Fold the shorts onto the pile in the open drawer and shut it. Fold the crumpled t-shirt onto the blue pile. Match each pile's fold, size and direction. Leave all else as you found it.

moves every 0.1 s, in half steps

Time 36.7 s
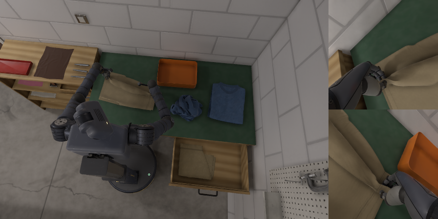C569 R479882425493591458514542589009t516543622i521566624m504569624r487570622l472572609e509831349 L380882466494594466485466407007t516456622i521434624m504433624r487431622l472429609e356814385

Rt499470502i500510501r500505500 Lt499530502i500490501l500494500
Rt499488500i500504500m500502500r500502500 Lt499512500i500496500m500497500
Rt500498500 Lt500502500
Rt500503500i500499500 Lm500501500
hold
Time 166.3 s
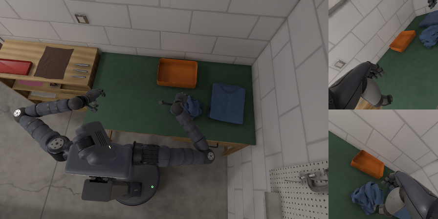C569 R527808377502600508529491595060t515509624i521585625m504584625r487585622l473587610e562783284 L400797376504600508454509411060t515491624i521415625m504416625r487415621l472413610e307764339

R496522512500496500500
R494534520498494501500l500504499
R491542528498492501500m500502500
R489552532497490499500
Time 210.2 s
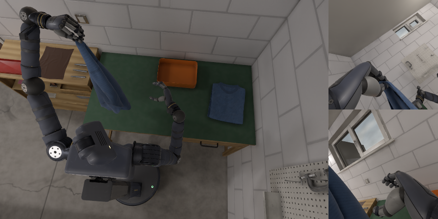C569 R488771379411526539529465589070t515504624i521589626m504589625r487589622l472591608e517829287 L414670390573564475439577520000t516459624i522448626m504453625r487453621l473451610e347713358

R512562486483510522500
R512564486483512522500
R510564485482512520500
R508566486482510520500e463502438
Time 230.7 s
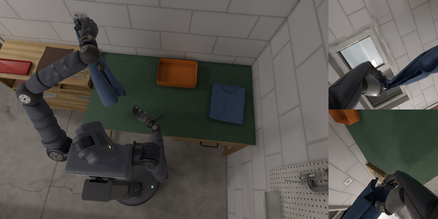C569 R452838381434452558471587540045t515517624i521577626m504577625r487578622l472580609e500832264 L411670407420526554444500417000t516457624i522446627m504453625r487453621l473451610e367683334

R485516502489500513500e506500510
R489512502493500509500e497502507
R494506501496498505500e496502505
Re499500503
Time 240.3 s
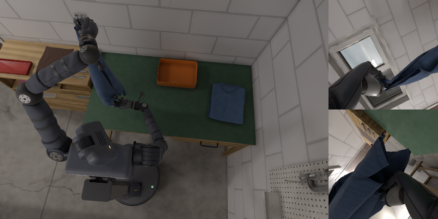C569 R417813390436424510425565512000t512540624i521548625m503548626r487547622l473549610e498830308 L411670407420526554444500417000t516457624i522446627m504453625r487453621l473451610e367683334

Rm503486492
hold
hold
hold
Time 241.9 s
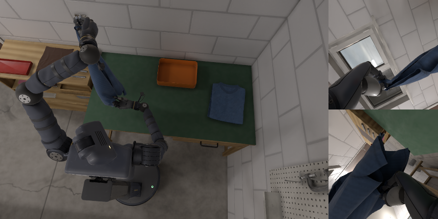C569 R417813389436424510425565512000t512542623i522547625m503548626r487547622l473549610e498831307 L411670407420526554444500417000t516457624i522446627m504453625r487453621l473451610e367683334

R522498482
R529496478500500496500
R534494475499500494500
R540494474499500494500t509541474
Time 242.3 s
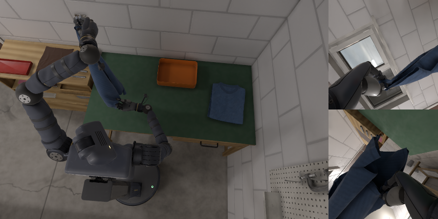C569 R424812385433426511427568511000t512542623i522547625m503548626r487547622l473549610e505830302 L411670407420526554444500417000t516457624i522446627m504453625r487453621l473451610e367683334

R543492474499500494500
R545490478499500494500
R546490484500500496500
R547488488500500496500
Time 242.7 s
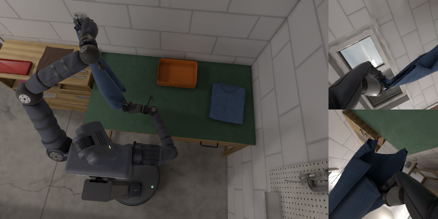C569 R434810380430430512430571511000t512542623i522547625m503548626r487547622l473549610e515829297 L411670407420526554444500417000t516457624i522446627m504453625r487453621l473451610e367683334

R547486488500500496500
R547486488500500496500
R546482491500500496500
R544480492500500496500
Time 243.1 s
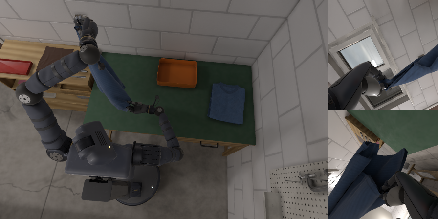C569 R444807378427432512433574511000t512542623i522547625m503548626r487547622l473549610e523825294 L411670407420526554444500417000t516457624i522446627m504453625r487453621l473451610e367683334

R544480492500500496500
R544480492500498496500
R541480494
R533482497501500497500
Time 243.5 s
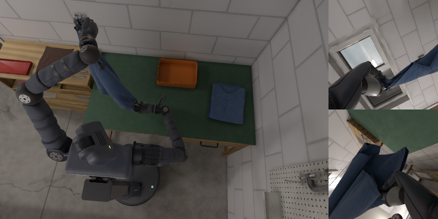C569 R454803377425435512435576510000t512542623i522547625m503548626r487547622l473549610e530821292 L411670407420526554444500417000t516457624i522446627m504453625r487453621l473451610e367683334

R524486497
R515490498
R509494499
hold
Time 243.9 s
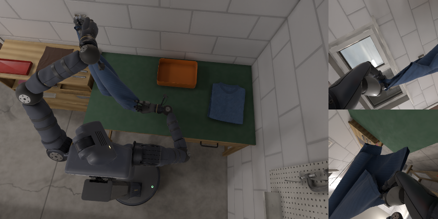C569 R457801377425435512436576510000t512542623i522547625m503548626r487547622l473549610e533820291 L411670407420526554444500417000t516457624i522446627m504453625r487453621l473451610e367683334

hold
hold
hold
hold
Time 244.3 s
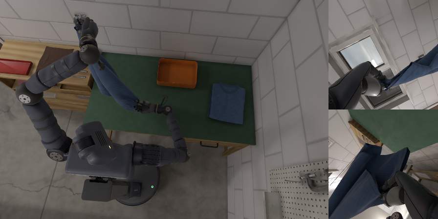C569 R457801377425435512436576510000t512542623i522547625m503548626r487547622l473549610e533820291 L411670407420526554444500417000t516457624i522446627m504453625r487453621l473451610e367683334

hold
hold
R500500500499500498500
hold
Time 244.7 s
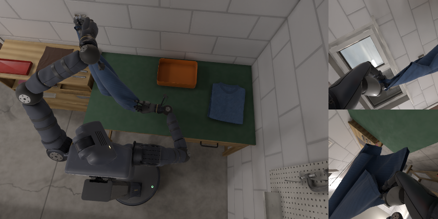C569 R457801377424436512436577510000t512542623i522547625m503548626r487547622l473549610e533820291 L411670407420526554444500417000t516457624i522446627m504453625r487453621l473451610e367683334

hold
R499500498
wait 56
R504496500503500498500 L496500498
R512492500507502496500 L492500495
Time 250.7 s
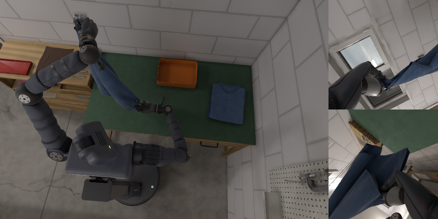C569 R457800377424436511437577511000t512542623i522547625m503548626r487547622l473549610e534819291 L411671407420526554444500417000t516457624i522446627m504453625r487453621l473451610e366683334

R519488500511504491500 L487500494499502498500
R522486498516506488500 L481502492
R528480500520506486500 L478502490500504500500
R531476500521508485500 L475502489500504500500
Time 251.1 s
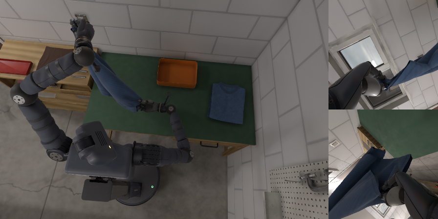C569 R463797377419442507445580524000t512542623i522547625m503549626r487547622l473549610e538816290 L407671405422526556442500419000t516457624i522446627m504453625r487453621l473451610e361683333

R531472500523508484500 L472502489497504499500
R529472499523508484500 L472504489497504499500
R529470499521508485500 L472504489499504498500
R528468500521508485500 L472504489
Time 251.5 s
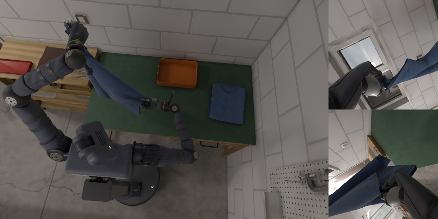C569 R468792376413451504456581539000t512543623i522547624m503549626r487547622l473549610e543812288 L401672403423527558439500420000t516457624i522446627m504453625r487453621l473451610e354684332

R525466499524506486500 L470504490499502498500
R525466499524506486500 L470504490499504498500
R523466500521508485500 L469504488499504498500
R521464499521508485500i496477487 L469504488497504499500
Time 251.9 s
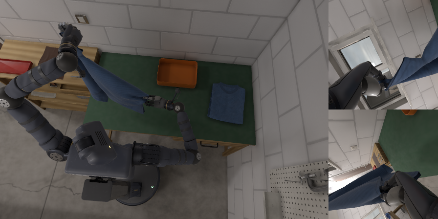C569 R474784376407462501470577557000t511543623i522547624m503550627r487547622l473549610e547807287 L394673401426529560437500422000t516457624i522446627m504453625r487453621l473451610e346686331

R519462500523508484500 L468504486
R516462500523508484500 L468504486500502500500
R514462501521508485500 L469506488499504498500
R512460500521508485500 L468506489499504498500e464522506
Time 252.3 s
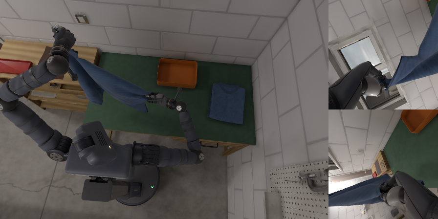C569 R478776376403474501482569571000t511544623i521547624m503550627r487547622l473549610e551803286 L387675398427530562435500424000t516457624i522446627m504453625r487453621l473451610e338689329

R509458499523508484500 L467506487499504498500e465524504
R507460500523508484500 L465506488
R507458500522508487500 L465506488497504499500
R506456499522508487500 L467506487
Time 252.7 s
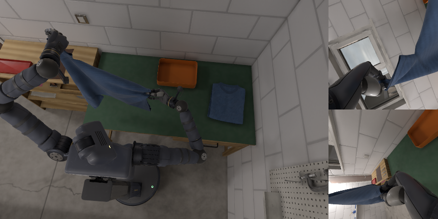C569 R479767377401485504494557582000t511544623i521547624m503550627r487547622l473549610e554798287 L380676396430531564433499426000t516457624i522446627m504453625r487453621l473451610e330693329

R506452499523508484500 L466506486500504500500
R504450500523508484500 L464506487499504498500
R503450501521508485500 L462508488499504498500
R503448501521508485500 L462508488499506498500
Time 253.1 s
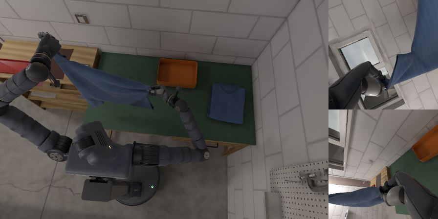C569 R480757377400497508506542591000t511544623i521547624m503550627r487547622l473549610e558792289 L372678393432532566430500428000t516457624i522446627m504453625r487453621l473451610e323698326

R504446500523508484500 L461508486
R503444498523506484500 L461508486497504499500
R502444499523506484500t510539475 L461508486497504499500
R503442501521508485500 L460508487499504498500
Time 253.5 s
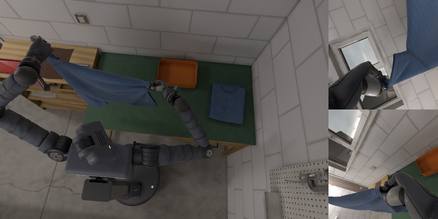C569 R481746377401506513514526596000t511544623i521547624m503551627r487547622l473549610e561784292 L364679390434533568428499431000t516457624i522446627m504453625r487453621l473451610e315704323

R503440501521508485500 L458510485499504498500
R500440500523508484500 L458510485499504498500e468528477
R500444500521508488500 L462510488499504498500e472524477
R501450497517506490500 L468508489500504500500
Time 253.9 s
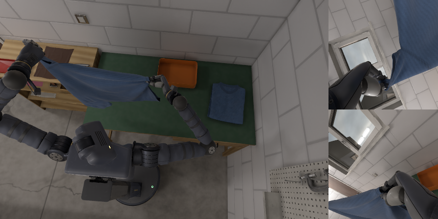C569 R481732377403515521522507597000t511545623i521546624m503551627r487547622l473549610e564776296 L355682387437534570425500433000t516457624i522446627m504453625r487453621l473451610e308710319

R502464499514504492500 L476504491
R501478502510504494500 L485502495497502499500
R501488502 L493502497
L499500498500500500500
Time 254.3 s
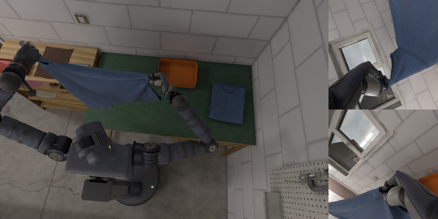C569 R481728378405517524525500597000t511545622i521546624m503551627r487547622l473549610e564773298 L352683386438535571424500434000t516457624i522446627m504453625r487453621l473451610e306713317

R502500499
hold
L500500500
hold
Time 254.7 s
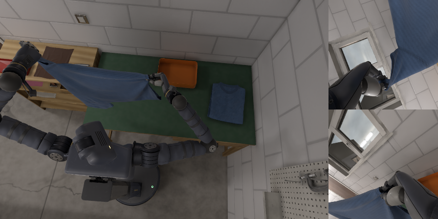C569 R481728378405517524525500597000t511545622i521546624m503551627r487547622l473549610e564773298 L352683386438535571425500434000t516457624i522446627m504453625r487453621l473451610e306713317

hold
hold
hold
hold
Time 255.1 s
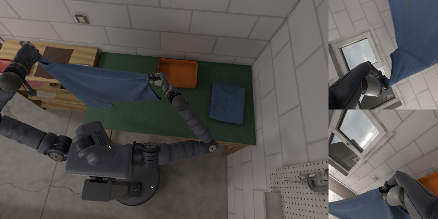C569 R481728378405517524525500597000t511545622i521546624m503551627r487547622l473549610e564773298 L352683386438535571425500434000t516457624i522446627m504453625r487453621l473451610e306713317

hold
hold
hold
hold
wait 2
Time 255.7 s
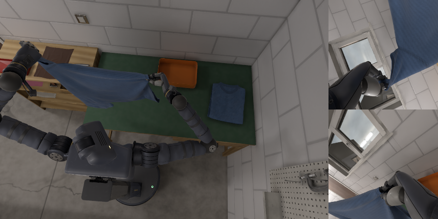C569 R481728378405517524525500597000t511545622i521546624m503551627r487547622l473549610e564773298 L352683386438535571425500434000t516457624i522446627m504453625r487453621l473451610e306713317

hold
hold
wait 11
R502494499 L499502498497504499500
R502490499 L498504497496508498500
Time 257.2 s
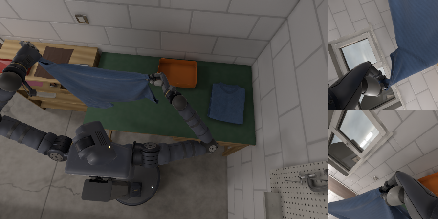C569 R481728378405517524525500597000t511545622i521546624m503551627r487547622l473549610e564773298 L352683386439535571424499435000t516457624i522446627m504453625r487453621l473451610e305713317

R503484498 L496506498493512497500
R504478495 L496508498492516498500
R505474497 L497512495489518497500
R507470496 L497514495488520496500
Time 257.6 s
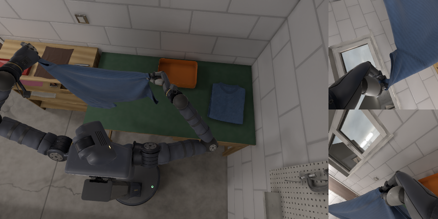C569 R482723377405517524525500597000t511545622i521546624m503551627r487547622l473549610e564771300 L352685386448541575417497444000t516457624i522446627m504453625r487453621l473451610e304717316

R507468496 L496514498487522494500
R507470496 L496514498487522494500
R507470496 L495514496485522495500
R507468496 L495514496485522495500
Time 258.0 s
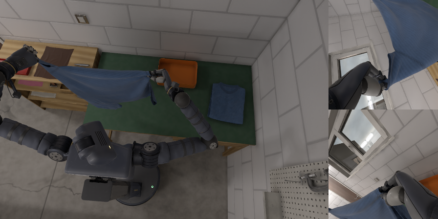C569 R484717376405517524525500597000t511545622i521546624m503551627r487547622l473549610e564768302 L352689385463551578409496459000t516457624i522446627m504453625r487453621l473451610e302720316

R507468496 L496514498488522496500
R507470496 L496514498488522496500
R507470496 L496514498487522494500
R507468496502498499500 L496514498487522494500
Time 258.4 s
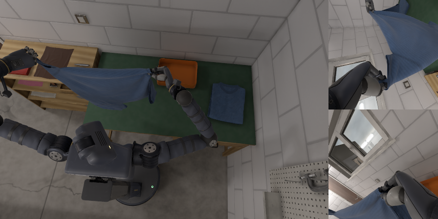C569 R485711376405517524525500597000t511545622i521546624m503551627r487547622l473549610e563765306 L351692385477558578404496474000t516457624i522446627m504453625r487453621l473451610e300723316

R507468496 L496514498486522497500
R507470496 L496514498486520497500
R507474496 L497512499488518496500
R507476496 L496510498491516496500
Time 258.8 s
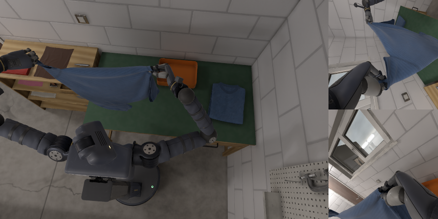C569 R487703375404518524524500597000t511545622i521546624m503551627r487547622l473549610e563762310 L351696384493567573400499491000t516457624i522447627m504453625r487453621l473451610e300725317

R505480497 L499508498492514498500
R503488498 L499506498495510499500
R502494499 L499502498497504499500
R502498499500500500500
